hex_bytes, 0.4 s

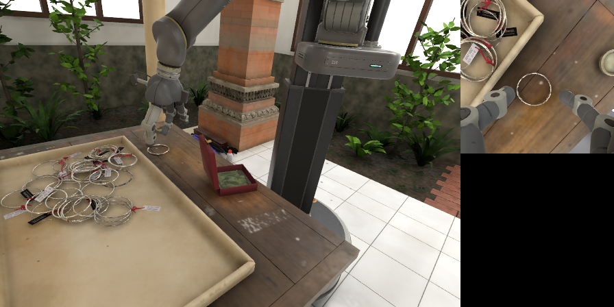R -188 312 689, -20 98 4, 24 1 97, 65, tips 0 -45 176, 30 125 157, 0 43 178, -30 125 157. Camera 366, 4 46 89, 100 -8 0

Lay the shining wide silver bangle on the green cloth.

7FB7FA82E7F880C7FE92B800800800800800800800800800800800800
